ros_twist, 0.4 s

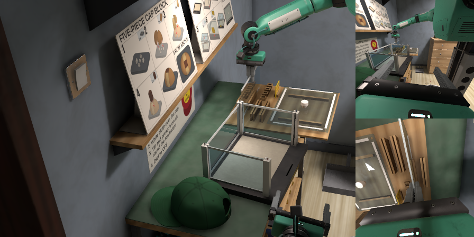R 589 -489 928, 0 1 -100, 100 -8 0, 3. L 300 329 1014, 0 -100 -5, -99 1 -16, 110. Base. Camera 250 1222 1810, 32 -79 -52, -94 -32 -9

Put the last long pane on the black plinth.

right_twist: {linear: {x: 0.000, y: 0.000, z: 0.048}, angular: {x: 0.00, y: 0.00, z: 0.00}}
right_gripper: {position: 0.000}
left_twist: {linear: {x: 0.000, y: 0.000, z: 0.000}, angular: {x: 0.00, y: 0.00, z: 0.00}}
left_gripper: {position: 0.110}
cmd_vel: {linear: {x: 0.000, y: 0.000}, angular: {z: 0.000}}
